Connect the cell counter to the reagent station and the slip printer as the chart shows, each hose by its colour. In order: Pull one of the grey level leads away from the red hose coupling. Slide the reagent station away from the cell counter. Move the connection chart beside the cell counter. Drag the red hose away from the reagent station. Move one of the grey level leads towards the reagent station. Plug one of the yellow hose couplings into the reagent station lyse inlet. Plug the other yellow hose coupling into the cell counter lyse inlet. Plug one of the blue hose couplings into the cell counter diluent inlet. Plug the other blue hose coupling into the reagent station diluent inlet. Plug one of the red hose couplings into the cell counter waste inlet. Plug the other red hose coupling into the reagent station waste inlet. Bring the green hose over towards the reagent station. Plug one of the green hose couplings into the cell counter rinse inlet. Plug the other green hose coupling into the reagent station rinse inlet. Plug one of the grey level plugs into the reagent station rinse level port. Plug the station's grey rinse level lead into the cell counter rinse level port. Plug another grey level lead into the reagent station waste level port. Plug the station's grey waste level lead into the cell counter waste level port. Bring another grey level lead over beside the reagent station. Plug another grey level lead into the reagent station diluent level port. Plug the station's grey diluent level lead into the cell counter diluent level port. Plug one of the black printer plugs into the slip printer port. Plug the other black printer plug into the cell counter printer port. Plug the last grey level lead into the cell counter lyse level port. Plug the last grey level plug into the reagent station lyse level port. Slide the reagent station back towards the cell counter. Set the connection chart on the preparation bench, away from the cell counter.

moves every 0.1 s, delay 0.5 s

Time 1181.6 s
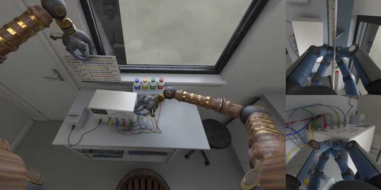C551 R488684362424565493454455577002t500485681i508498677m496507677r485496681e629618313 L415599405501596527430481569002t500512677i510500678m501490678r490501678e351564307 E500550

Ri496508501m510510506 Lt505477484
R498499499i498510501m514513507 Lt505477484
R512499501i501513502m518516507e505500495 Lt505477484
R527499506i501507500m519516506e513498488 Lt505477484
R539498512502500500500i497499497m507503500e517498484 Lt505477484
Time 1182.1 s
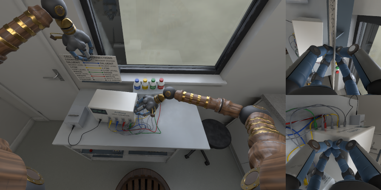C551 R488684362424565492454455577002t500485681i508497678m496507677r485497681e629618313 L415599405501596527430481569002t500512677i510500678m501490678r490501678e351564307 E500550

R546498517504500499500i497495497m494490495e517498483 Lt505477484
R548498520505500499500i500495499m488488495e515498484 Lt505477484
R547498522504499499500m491490496e511498487 Lt505477484
R545500523504499499500e508499491 Lt505477484
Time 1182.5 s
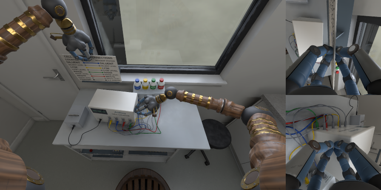C551 R495684363424564492454455577014t500489679i512506682m509522685r488500680e633618310 L415600405501596527430481569002t500512677i510500678m501490678r490501678e352564307 E500550

R543502525505500499500e506499493 Lt505477484
R542504526507500498500e505500494 Lt505477484
R540505526508500498500m500496498e503500495 Lt505477484
R540506527508500498500e501502497 Lt505477484
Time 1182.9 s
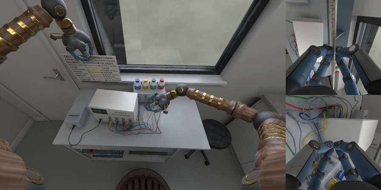C551 R514683372425566496453451574008t500488680i510501679m502515682r488500680e640617302 L415600405501596527430481569002t500512677i510500678m501490678r490501678e352564307 E500550

R539508528509500497500e499502500 Lt505477484
R538511529509500497500e496504502 Lt505477484
R536513530509500497500e493505505 Lt505477484
R533516531508500497500e489507509 Lt505477484
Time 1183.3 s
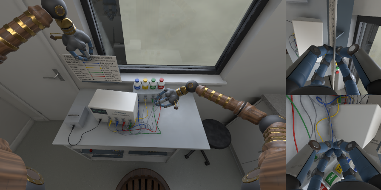C551 R533685384426567502452445568006t500488680i511501679m500514681r488500680e644616298 L415600405501596527430481569002t500512678i510500678m501490678r490501678e352564307 E500550

R529519533508500498500e485508514 Lt505477484
R525523534508500498500 Lt505477484
R521526534507500497500 Lt505477484
R516529534507501497500 Lt505477484
